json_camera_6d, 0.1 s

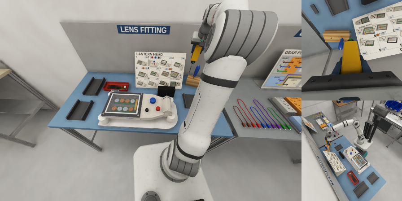R 306 -330 671, 11 26 96, -96 -22 16, 42. Base. Head -8 51. Camera 641, 0 -63 -78
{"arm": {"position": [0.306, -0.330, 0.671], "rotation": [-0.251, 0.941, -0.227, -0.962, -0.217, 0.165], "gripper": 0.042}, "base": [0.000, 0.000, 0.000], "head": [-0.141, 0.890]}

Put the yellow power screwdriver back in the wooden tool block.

{"arm": {"position": [0.367, -0.336, 0.695], "rotation": [-0.278, 0.937, -0.211, -0.952, -0.239, 0.191], "gripper": 0.031}, "base": [0.000, 0.000, 0.000], "head": [-0.140, 0.889]}
